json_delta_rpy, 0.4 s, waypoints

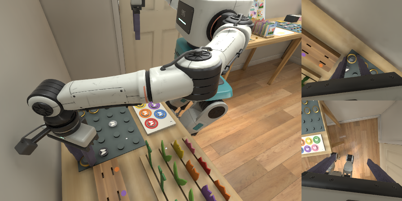R 348 -134 1030, 0 0 -100, 0 -100 0, 128. L 563 450 827, 0 0 -100, 88 -47 0, 40. Base. Camera 398 703 1285, -12 -74 -67, -99 14 2

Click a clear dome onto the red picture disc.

{"right": {"position": {"x": -0.2, "y": -0.2, "z": 0.1}}, "left": {"position": {"x": -36.7, "y": -20.3, "z": 26.6}, "rotation": {"roll": 0.1, "pitch": -0.1, "yaw": 0.0}, "grip": 0.23}, "base": {"forward": -0.1, "left": 0.0, "turn_left": 0.0}}
